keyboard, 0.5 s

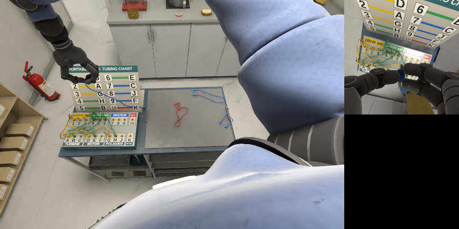R -385 546 509, -1 100 0, 98 0 22, 4, tips 0 -15 158, 15 12 160, -15 12 160. Base. Head -25 58. Camera 900, 0 85 52, 100 0 0

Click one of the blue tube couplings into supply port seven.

> d27 r159 w2 q10 x4
